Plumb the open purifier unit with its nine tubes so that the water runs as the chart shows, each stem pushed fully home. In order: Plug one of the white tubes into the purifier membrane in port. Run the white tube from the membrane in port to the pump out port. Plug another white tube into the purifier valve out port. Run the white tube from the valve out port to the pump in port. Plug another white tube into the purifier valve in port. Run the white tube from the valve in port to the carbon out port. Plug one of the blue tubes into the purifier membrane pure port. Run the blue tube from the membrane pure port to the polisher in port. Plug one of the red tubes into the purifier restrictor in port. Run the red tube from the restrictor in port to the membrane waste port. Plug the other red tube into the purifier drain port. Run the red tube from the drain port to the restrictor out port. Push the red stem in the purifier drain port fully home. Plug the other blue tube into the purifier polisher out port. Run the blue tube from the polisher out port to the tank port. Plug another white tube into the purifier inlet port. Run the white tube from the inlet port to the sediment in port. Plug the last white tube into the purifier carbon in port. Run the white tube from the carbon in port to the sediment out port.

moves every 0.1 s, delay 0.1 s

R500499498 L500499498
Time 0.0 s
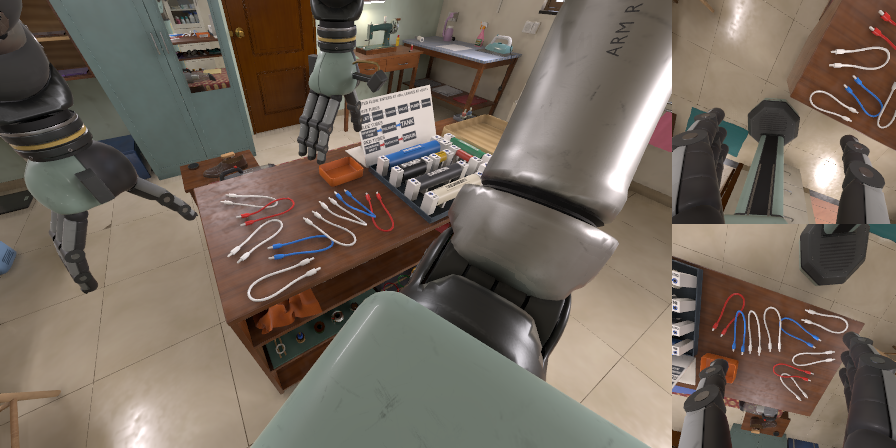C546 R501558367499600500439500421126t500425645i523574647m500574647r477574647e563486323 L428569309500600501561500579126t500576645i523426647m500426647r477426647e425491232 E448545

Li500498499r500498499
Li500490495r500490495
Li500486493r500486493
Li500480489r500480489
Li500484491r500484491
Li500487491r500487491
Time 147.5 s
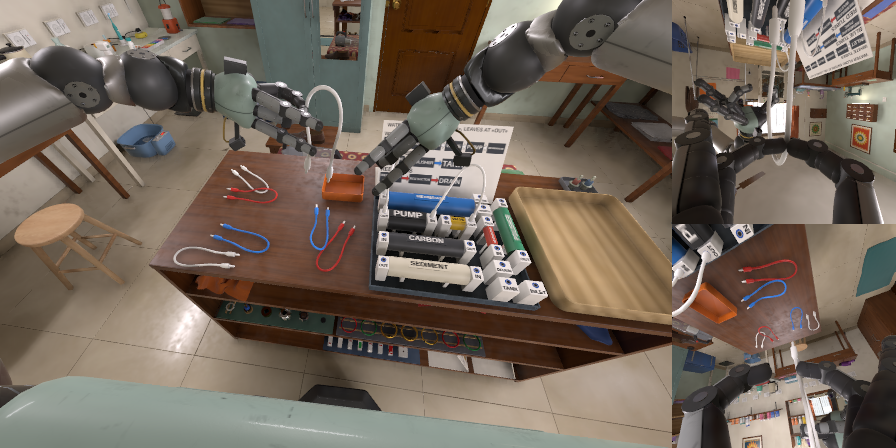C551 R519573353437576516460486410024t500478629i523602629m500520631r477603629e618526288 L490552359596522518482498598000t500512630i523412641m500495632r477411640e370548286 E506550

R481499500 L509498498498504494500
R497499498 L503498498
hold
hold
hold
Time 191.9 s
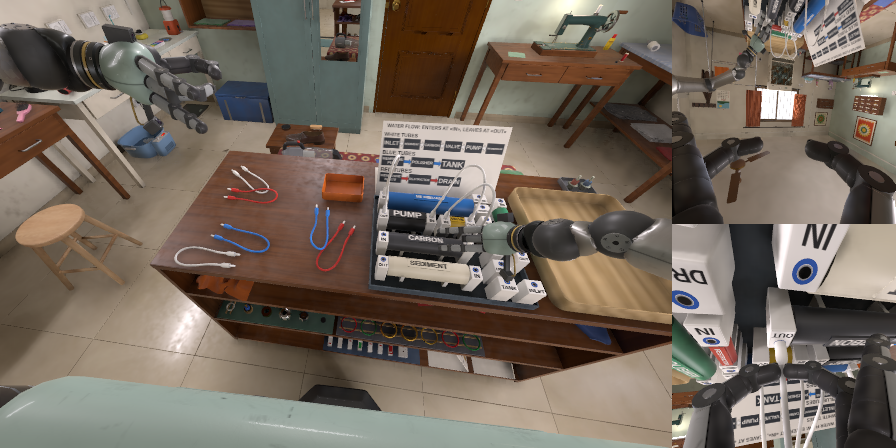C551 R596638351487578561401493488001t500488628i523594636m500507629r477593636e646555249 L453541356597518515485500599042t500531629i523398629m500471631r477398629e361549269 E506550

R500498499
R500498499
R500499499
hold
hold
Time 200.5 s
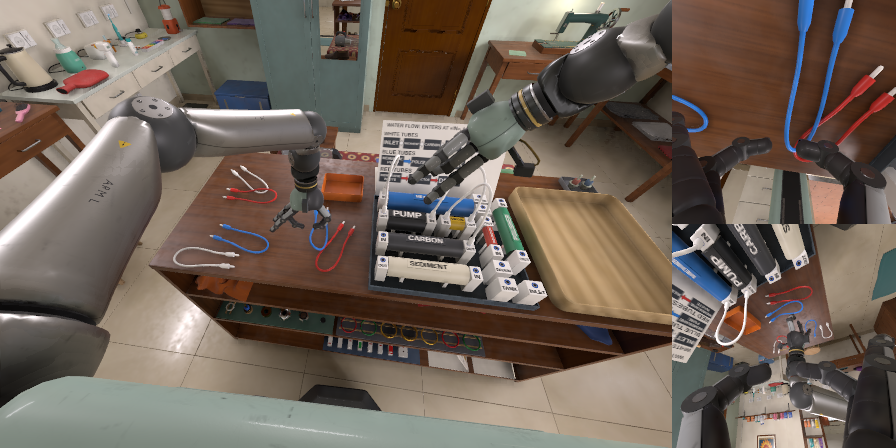C551 R549574348444579526449493414024t500478629i523596634m500520630r477601630e633533271 L479650365495598480600504499024t500522629i523397629m500480631r477397629e439550326 E506550

L499521496498500501500
L498518498
L499514499
L499507499
hold
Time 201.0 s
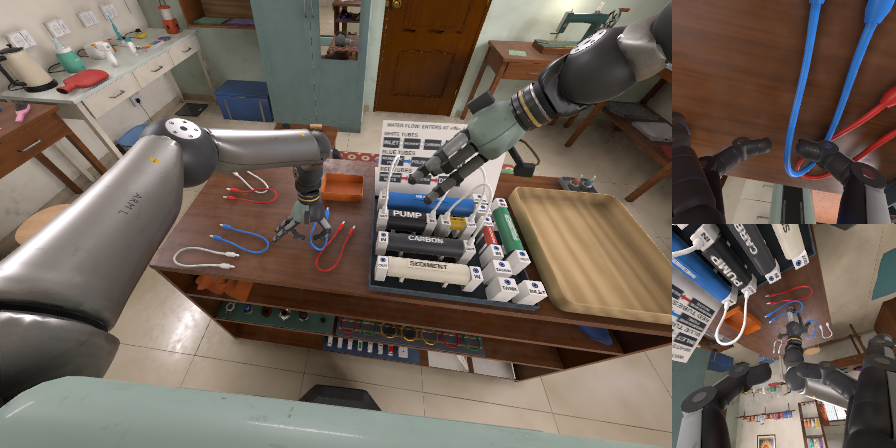C551 R549574348444579526449493414024t500478629i523596634m500520630r477601630e633533271 L479659364494597478600505499024t500522629i523397629m500480631r477397629e443556326 E506550

hold
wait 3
L498499498
hold
hold
hold
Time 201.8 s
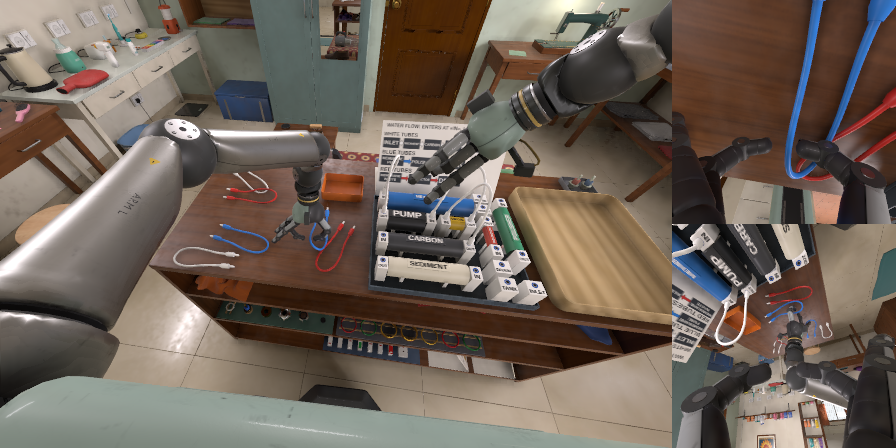C551 R549574348444579526449493414024t500478629i523596634m500520630r477601630e634533271 L479659364495598479600505499024t500522629i523397629m500480631r477397629e442556326 E506550

L499496499
L499494499
hold
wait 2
Lt500496500m500503500
Lt500495500m500505500
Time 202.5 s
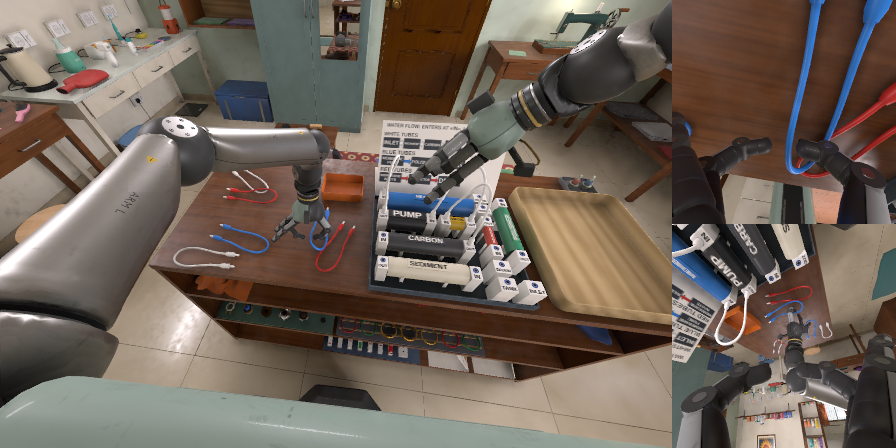C551 R549574348444579526449493414024t500478629i523596634m500520630r477601630e633533271 L479658364495598478600505499021t500520629i523397629m500481631r477397629e442555326 E506550

hold
Lt500496500m500505500
Lt500497500m500505500
Lt500497500m500505500
Lt500497500m500505500
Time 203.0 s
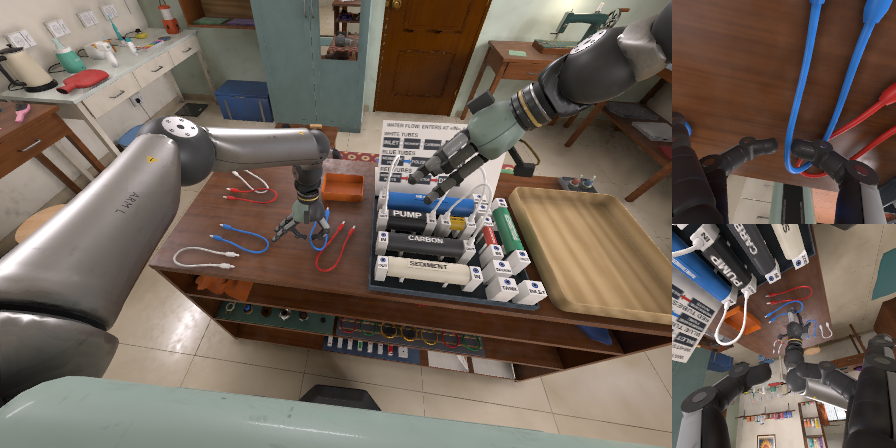C551 R549574348444579526449493414024t500478629i523596634m500520630r477601630e633533271 L479658364494598478600505499009t500515629i523397629m500489631r477397629e442555326 E506550

Lt500496499m500505500
Lt500496499m500505500
Lt500496499m500505500
Lt500495500m500505500
Lt500497499m500501499
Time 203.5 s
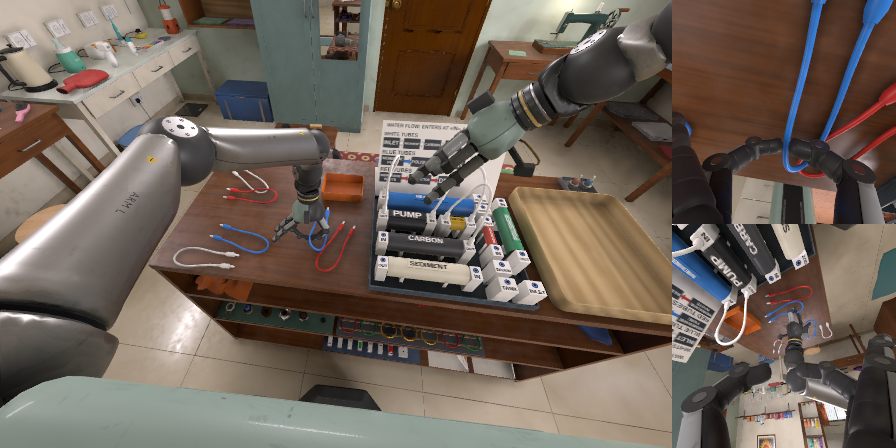C551 R549574348444579526449493414024t500478629i523596634m500520630r477601630e633533271 L479658364494598478600505499004t500513631i523397629m500492632r477397629e442555326 E506550

Lt500496497i500502502m500506496r500502502
Lt500493495i500506505m500512493r500506505
Lt500491494m500515491
Li500506505r500506505
Li500506505r500506505
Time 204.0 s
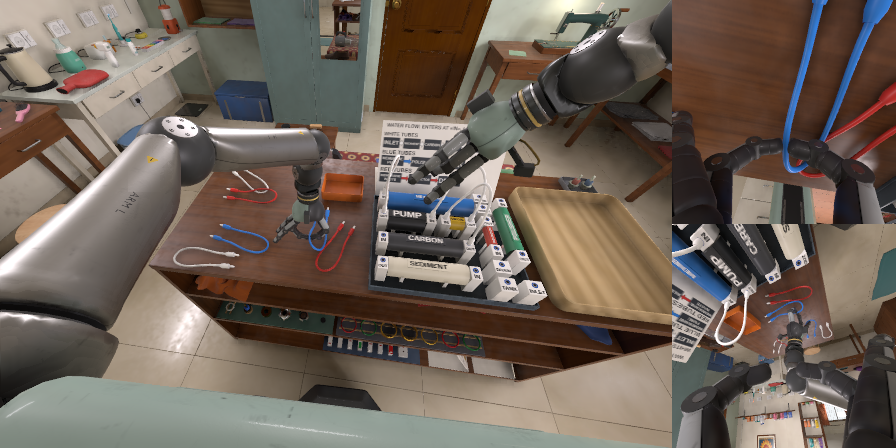C551 R549574348444579526449493414024t500478629i523596634m500520630r477601630e633533271 L479658364495598478600505499003t500512630i523403634m500492631r477403634e442555326 E506550

Li500506505r500506505
Li500507505r500507505
Lr500507504
hold
L499498498i500504502r500505503
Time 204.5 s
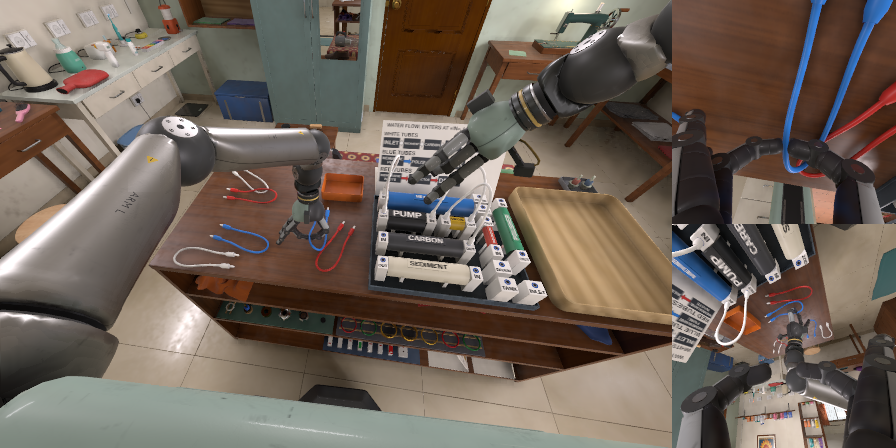C551 R549574348444579526449493414024t500478629i523596634m500520630r477601630e633533271 L479658364495598478600505499003t500512630i523411640m500492631r477413640e442555326 E506550

Li500504503r500507504
Li500505503r500507504
L499499499r500505502
L499498499i500500499r500503501
Li500500499r500502501
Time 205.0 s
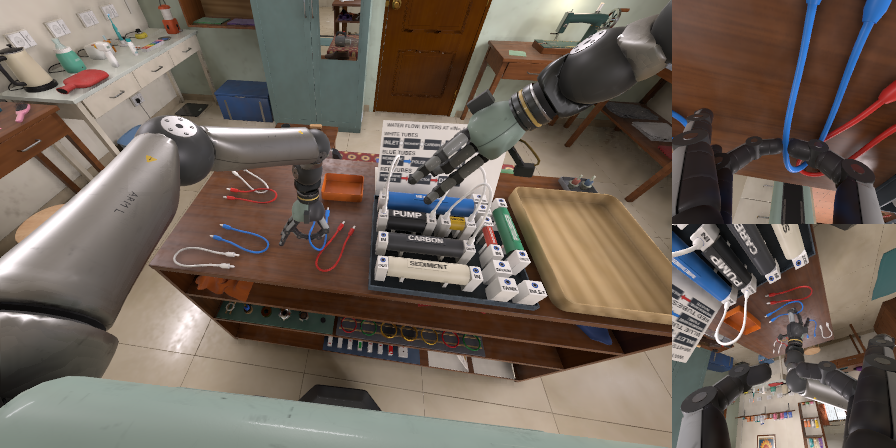C551 R549574348444579526449493414024t500478629i523596634m500520630r477601630e633533271 L479657364495598478600505499002t500512630i523416643m500492631r477420644e442554326 E506550

Li500502501r500502501
Li500505502
Li500506503
Li500504502
Li500503501
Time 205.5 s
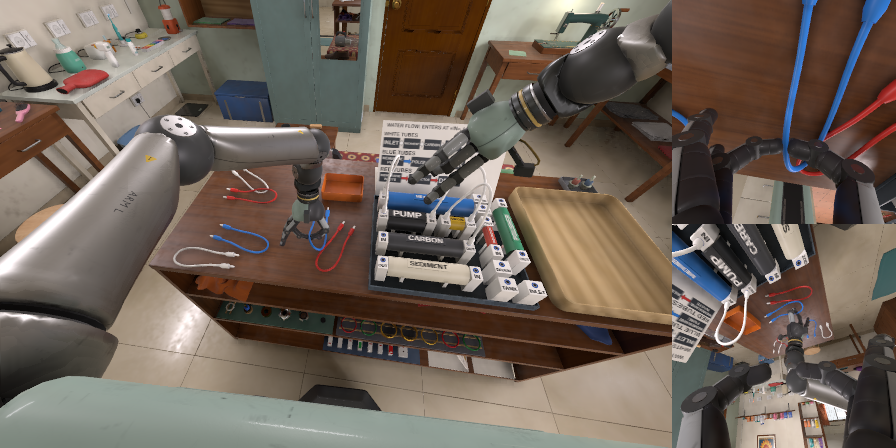C551 R549574348444579526449493414024t500478629i523596634m500520630r477601630e633533271 L479657364495598478600505499002t500512630i523422645m500492631r477422645e442554326 E506550

hold
hold
L499494499
L499487499
L499479499501500499500
L499475498e494480500
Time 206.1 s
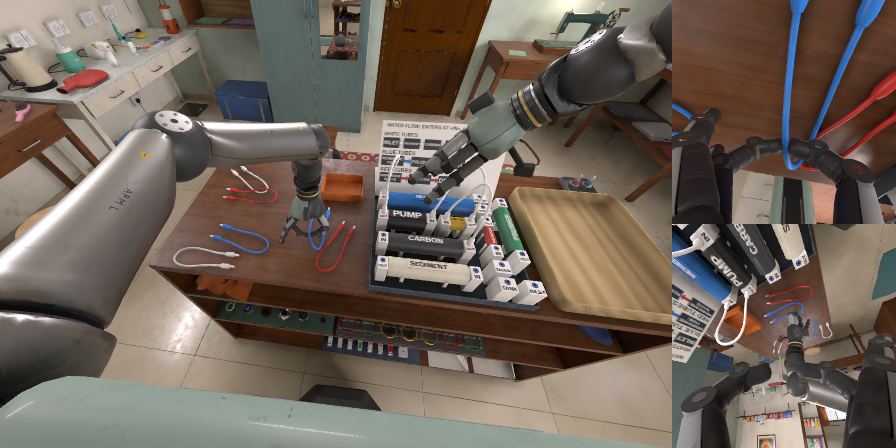C551 R549574348444579526449493414024t500478629i523596634m500520630r477601630e633533271 L479651364495598479600504499002t500512630i523423645m500492631r477422645e440551326 E506550

Re498497501 L498471498504500498500e486472498
L498468497507500496500e472471495
L497466497511499493500
L497467497513499492500
L498465498514497491500
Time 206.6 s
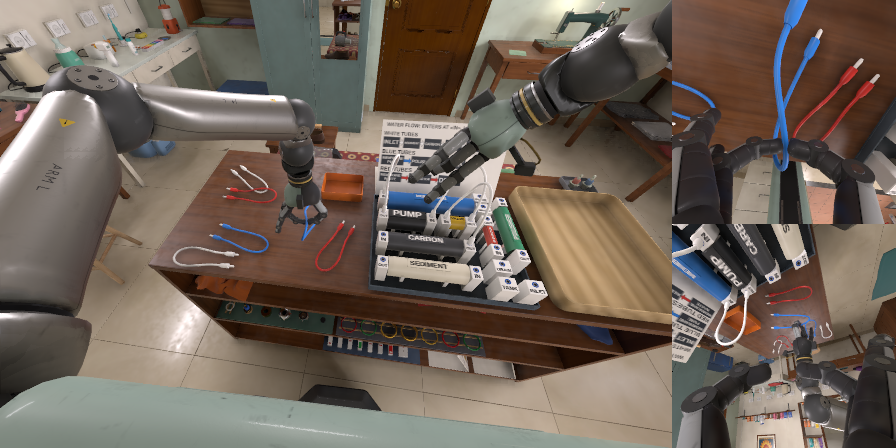C551 R549574348444579526449493414024t500478629i523596634m500520630r477601630e634532270 L479633363505600498600495500002t500512630i523423645m500492631r477422645e423536322 E506550

L499466497513496491500
L499467498510493491500
L499469498507490491500
L499469499504487492500
L499470499502485492500
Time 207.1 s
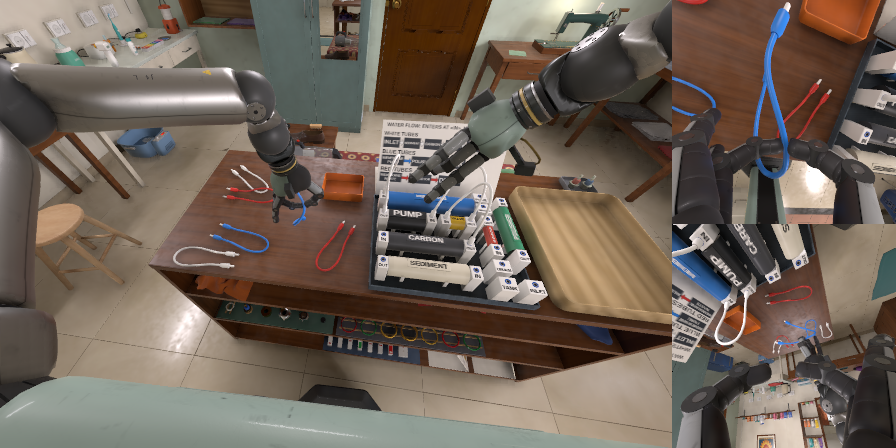C551 R549574348444579526449493414024t500478629i523596634m500520630r477601630e634532270 L479617364519597515597479513002t500512630i523423645m500493631r477422645e405531314 E506550

L499471499501484491500
L499471498501484491500
L499471498501484491500
L499473499500485491500e487494490
L499475499499485491500
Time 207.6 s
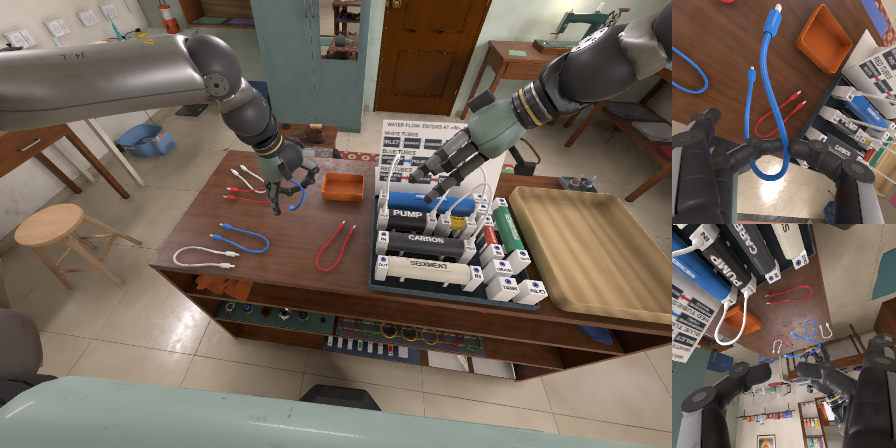C551 R549574348444579526449493414024t500478629i523596634m500520630r477601630e634532270 L479602364529593524584463540002t500512630i523423645m500493631r477422645e395529308 E506550

L499476499498485490500
L499479498497486490500
L500480499497487489500
L500481498497487489500e489509494
L500481498497487489500e489507493
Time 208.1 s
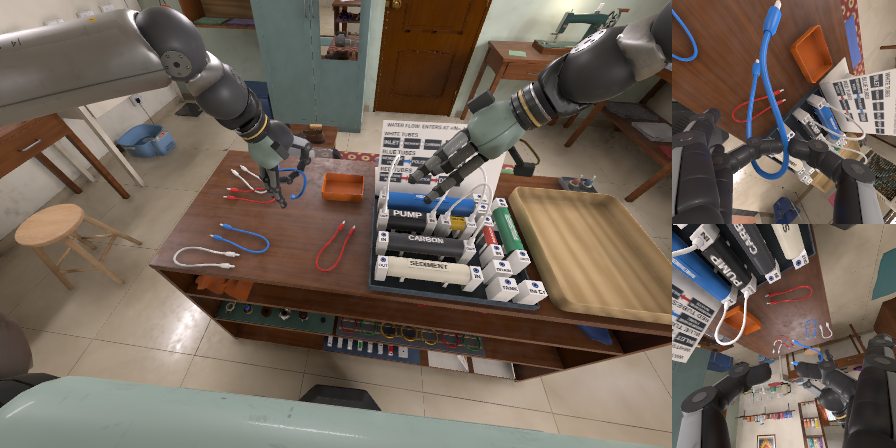C551 R549574348444579526449493414024t500478629i523596634m500520630r477601630e634532270 L479590363541586529559450564002t500512630i523423645m500493631r477422645e388531303 E506550

L500481498497486489500e489505492
L500480498497487489500
L500480499496487489500
L500481499496487489500
L501481498496488488500
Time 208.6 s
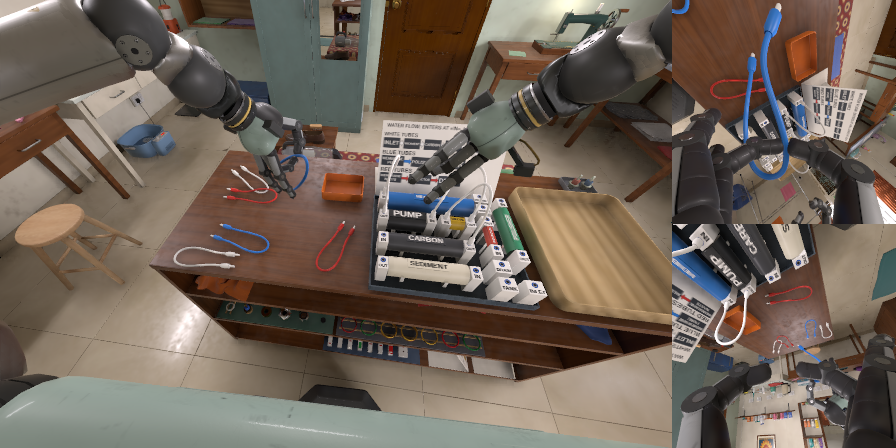C551 R549574348444579526449493414024t500478629i523596634m500520630r477601630e634532271 L479580363550580535532446578002t500512630i523423645m500493631r477422645e382533298 E506550

L501481498495489487500
L501481498494491487500
L502481498493492486500
L503481498493493485500
L502481498492493485500
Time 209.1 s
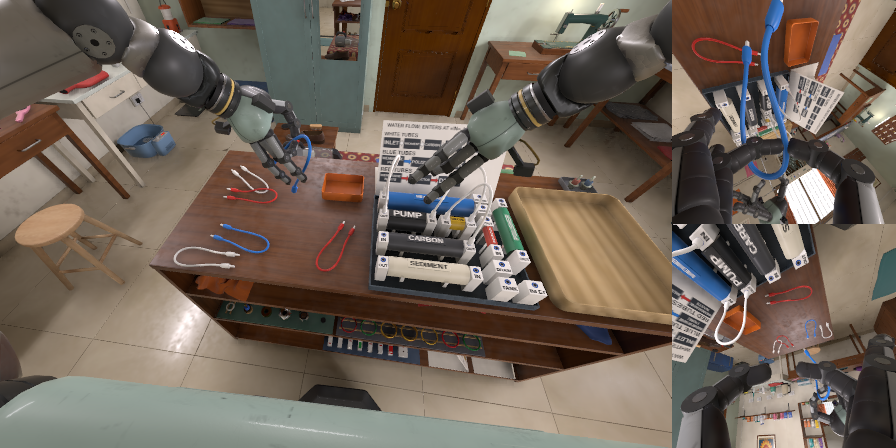C551 R549574348444579526449493414024t500478629i523596634m500520630r477601630e634532271 L481569363564568536501452588002t500512630i523423645m500493631r477422645e377536293 E506550

L502482497492494485500
L502482497493494485500
L503482497493494485500
L503482498492494485500
L504483497492495485500
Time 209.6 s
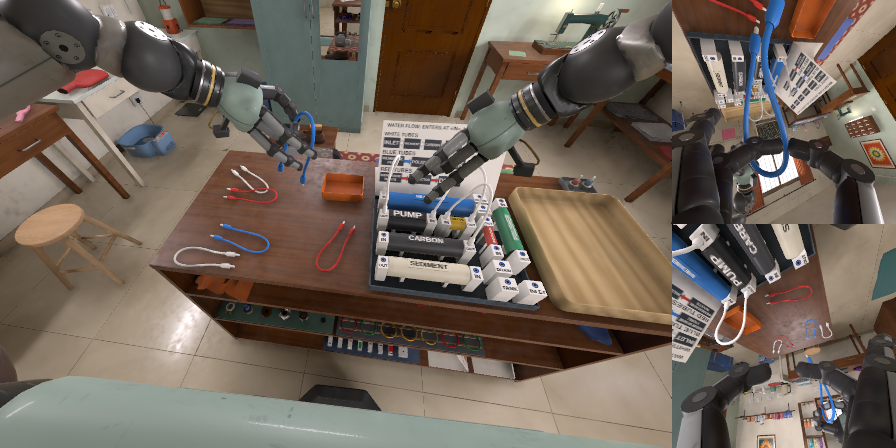C551 R549574348444579526449493414024t500478629i523596634m500520630r477601630e634532271 L482560362576554535481467592002t500512630i523423645m500493631r477422645e372541289 E506550

R499499499 L505485497493497485500e494507493
R484499501499498501500 L508489496493501485500e495507495
R462498504499496502500 L509492495493504485500
R449498507498495503500 L509494497493506484500
R446498508498494504500 L509494497493507484500
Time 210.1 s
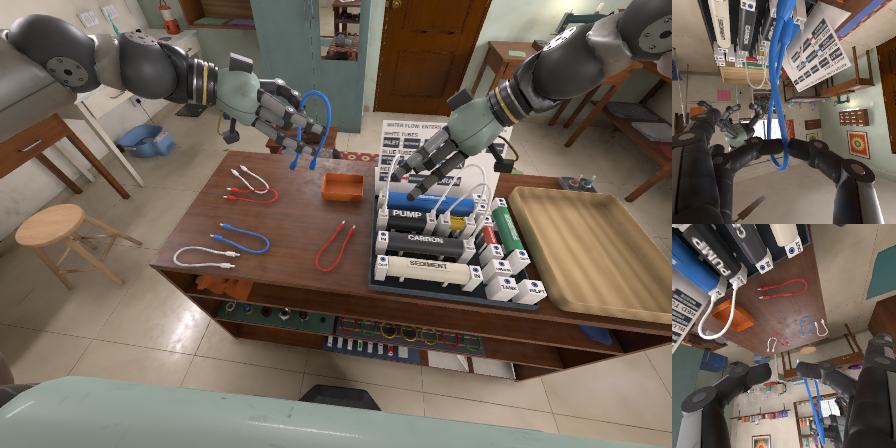C551 R535573350441578522454490412024t500478629i523596634m500520630r477601630e627531280 L487554361590535527476487596002t500512630i523423645m500493631r477422645e370546287 E506550

R447498507498494504500 L511495495493508485500
R448498505499495504500e469496530 L512494494493508485500
R465498503499497503500 L509496495495505489500
R486498500
hold
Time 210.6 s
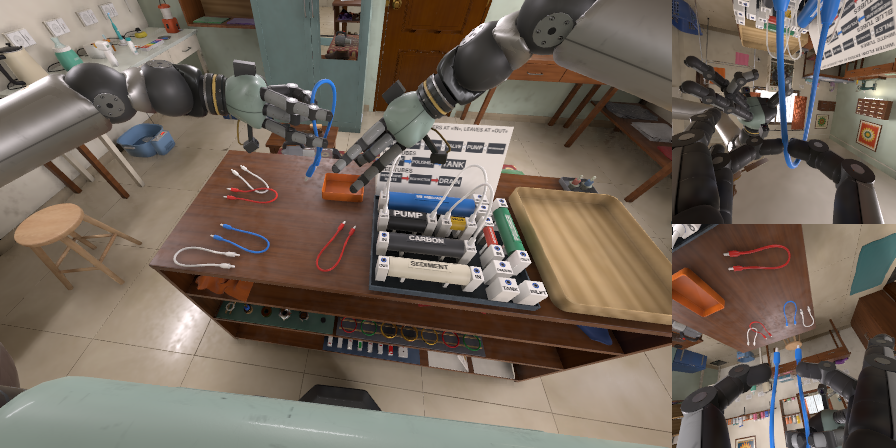C551 R514573353436575515461485409024t500478629i523596634m500520630r477601630e616530291 L492552359597517515485501599002t500512630i523423645m500493631r477422645e372552288 E506550

hold
hold
hold
hold
R501500499 L501500499
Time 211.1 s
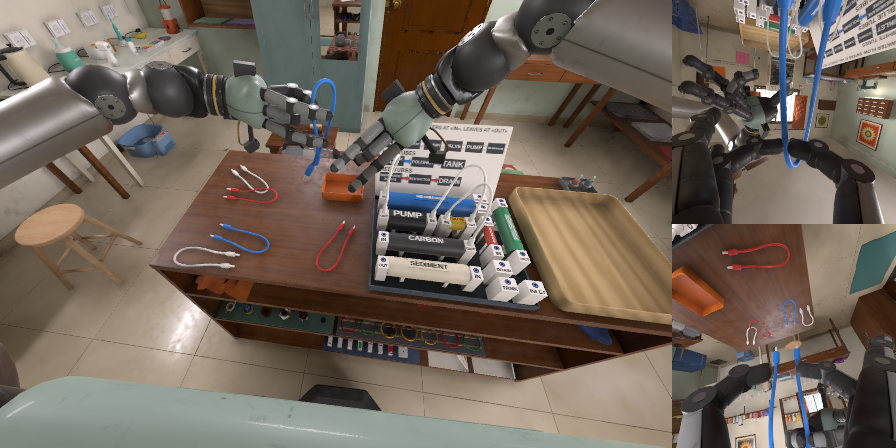C551 R514573353435575515461485409024t500478629i523596634m500520630r477601630e616530292 L492552359597517515485501599002t500512630i523423645m500493631r477422645e371552288 E506550

hold
hold
hold
L501499499
R500499501500497500500
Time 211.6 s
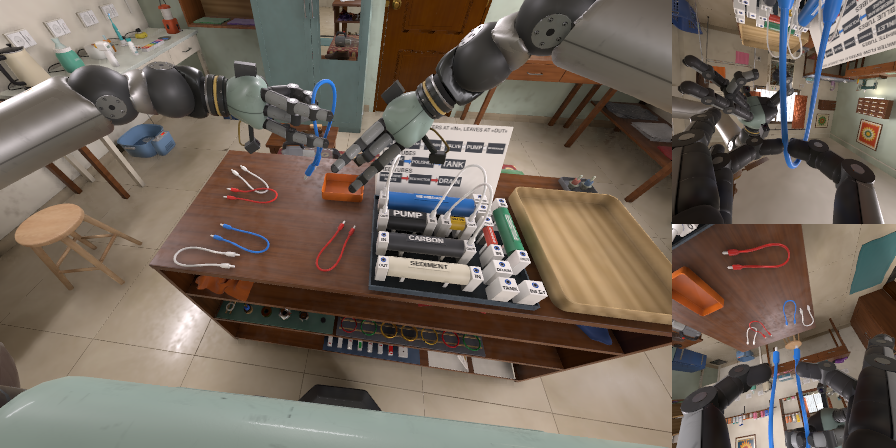C551 R514573353435575515462485409024t500478629i523596634m500520630r477601630e616530292 L492552359597517515485501599002t500512630i523423645m500493631r477422645e372552289 E506550

R501499507500490500500
R501500513500484500500
R501500516500482500500 L500499499
R501500516500482499500
R500499515500482499500
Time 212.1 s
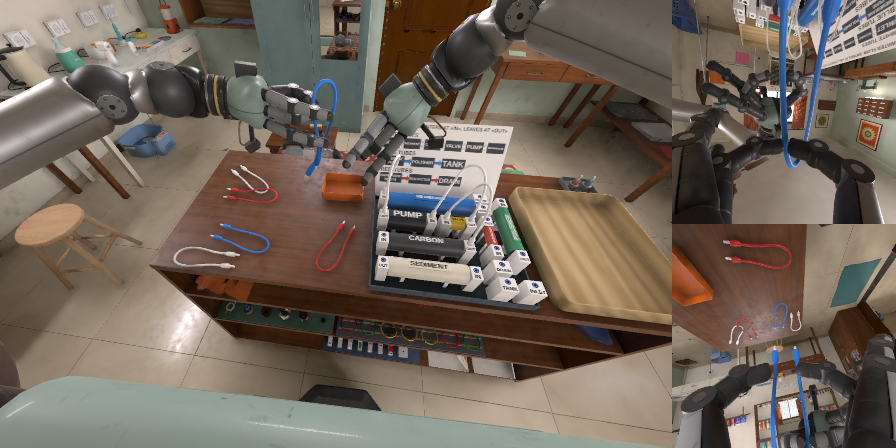C551 R514573360434575495491485402024t500478629i523596634m500520630r477601630e605526298 L492552359597517515485501599002t500512630i523423645m500493631r477422645e371552288 E506550

R500498512500484500500
R501498506
R501499500501498500500
hold
R502499498
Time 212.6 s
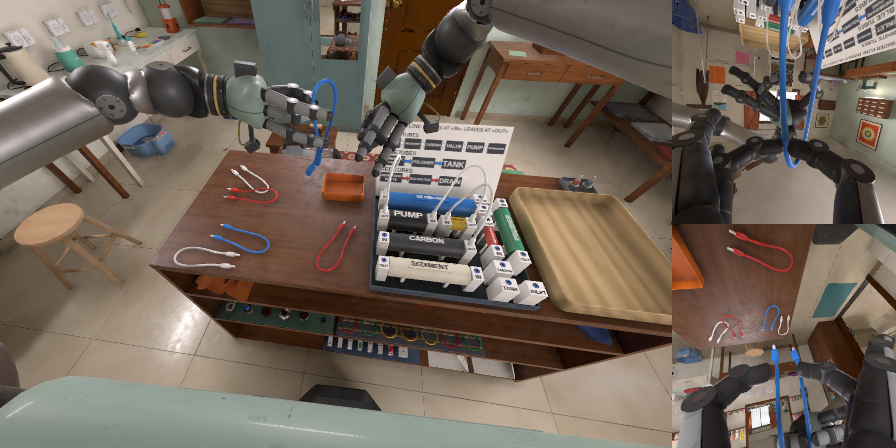C551 R514573363435575488502486401024t500478629i523596634m500520630r477601630e596522301 L492552359597517515485500599002t500512630i523423645m500493631r477422645e372552288 E506550

hold
hold
hold
hold
hold
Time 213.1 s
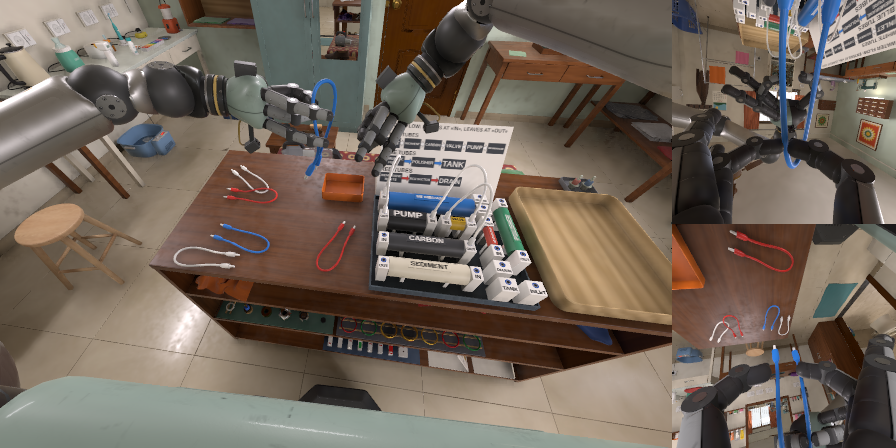C551 R514573363435575488502486401024t500478629i523596634m500520630r477601630e596522301 L492552359597517515485501599002t500512630i523423645m500493631r477422645e372552288 E506550

R493503500501494504500
R484508503503489507500
R479510505504487508500
R479509505504487509500
R480509505504487509500
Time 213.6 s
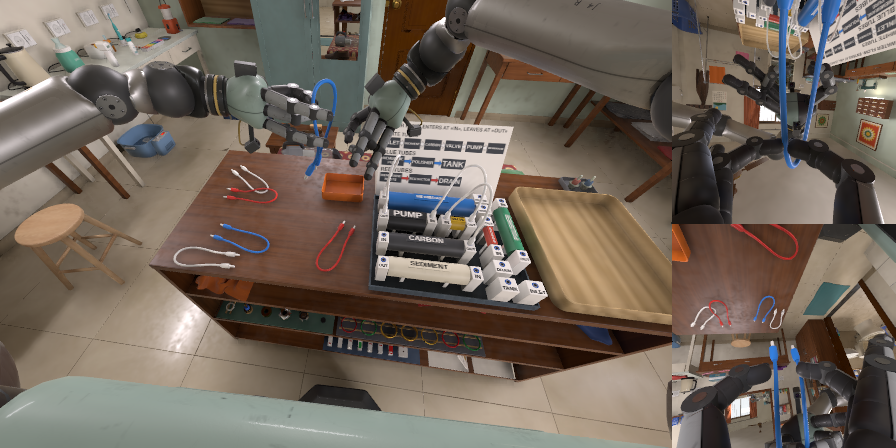C551 R506577365430568479522492403024t500478629i523596634m500520630r477601630e588525306 L492552359597517515485501599002t500512630i523423645m500493631r477422645e372552288 E506550

R481509504504487508500
R481508502504488507500
R481506501503490507500
R482504499502493505500
R483502496502495504500
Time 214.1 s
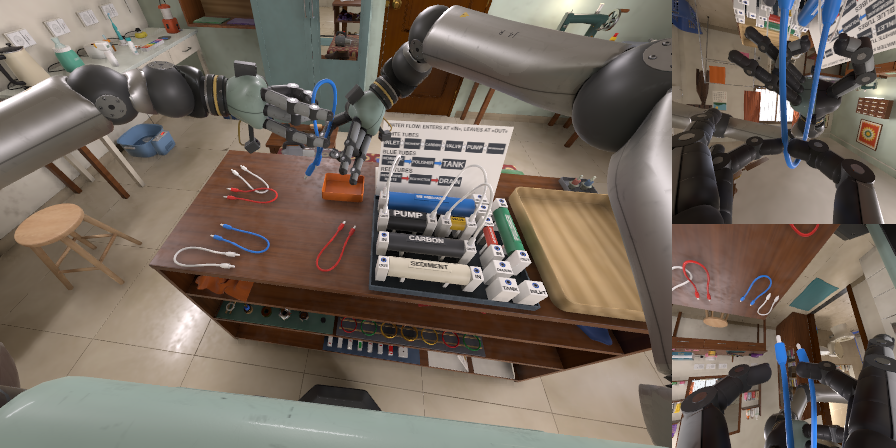C551 R495581367428561468542501409024t500478629i523596634m500520630r477601630e575529310 L492552359597517515485501599002t500512630i523423645m500493631r477422645e372552288 E506550

R485500493
R487499492
R493499494
hold
R501499498500500500500
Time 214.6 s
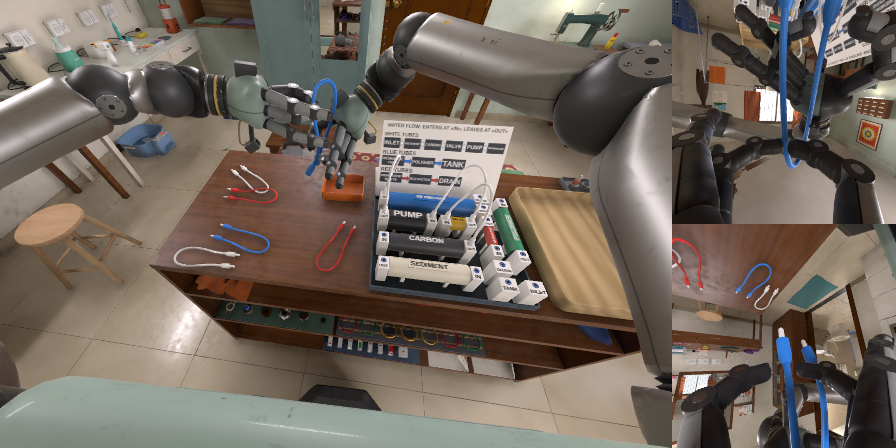C551 R489581365427560467544503410024t500478629i523596634m500520630r477601630e574530311 L492552359597517515485500599002t500512630i523423645m500493631r477422645e372552288 E506550

hold
hold
R505498498500500501500
R508498498501500502500
R510498499501500503500
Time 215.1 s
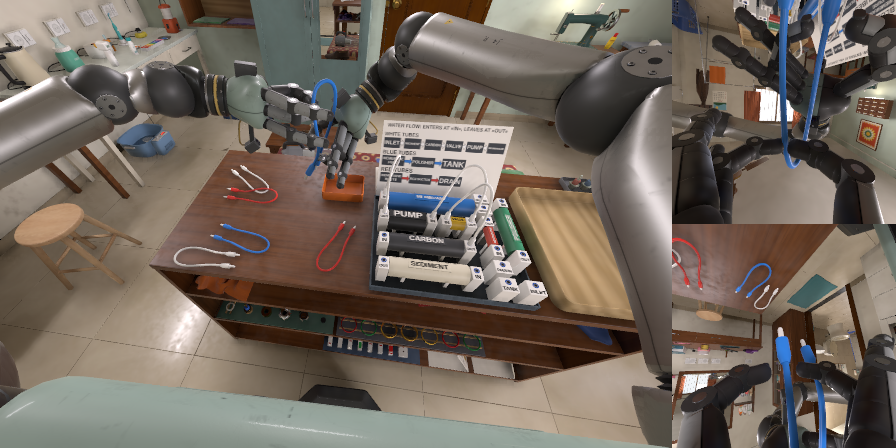C551 R491581365426559467544504410024t500478629i523596634m500520630r477601630e576531311 L492552359597517515485501599002t500512630i523423645m500493631r477422645e372552288 E506550

R509498499501499503500
R506498498
hold
hold
hold
